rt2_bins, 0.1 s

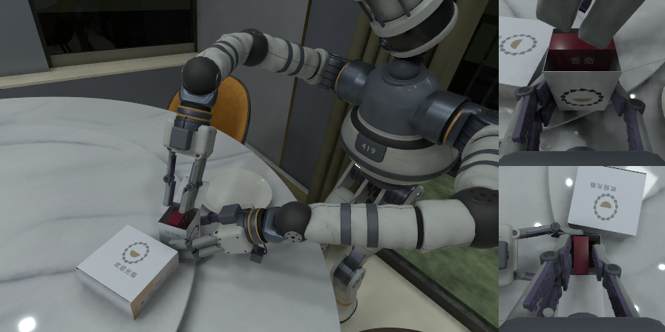R 628 -64 126, 38 28 -88, 58 -81 0, 27. L 617 -44 37, 51 -70 -50, -81 -59 1, 65. Camera 803 334 518, -53 -61 -58, -79 60 9

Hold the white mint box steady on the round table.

0 128 128 128 128 128 128 198 128 128 128 128 128 128 117
